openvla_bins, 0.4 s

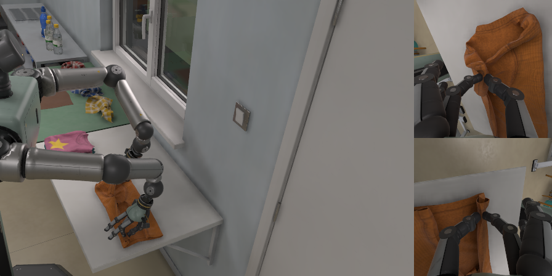R -323 383 1614, -50 82 28, -72 -21 -66, 0, tips 0 -13 145, 23 78 145, 0 5 147, -23 78 145. L -412 193 1812, -57 72 40, 81 41 42, 0, tips 0 10 145, 23 -78 145, 0 -8 147, -23 -78 145. Base. Camera 2049, 12 -82 -55

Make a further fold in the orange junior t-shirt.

130 129 130 125 124 134 0 128 128 128 128 128 128 128 128 128 128 128 128 134 139 140 126 138 144 0 128 128 128 128 128 128 128 128 128 128 128 128 128 128 128
